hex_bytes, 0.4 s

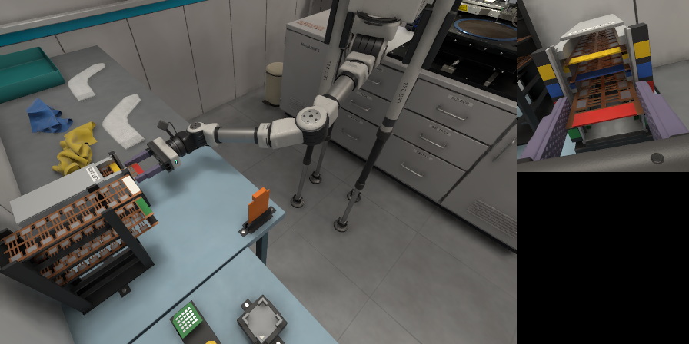R -355 545 490, -74 5 -67, -67 1 74, 65. Base. Camera 1519, 1 74 67, 100 -1 0

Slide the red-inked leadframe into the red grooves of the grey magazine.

8067FA8027EF7F07FE323800800800
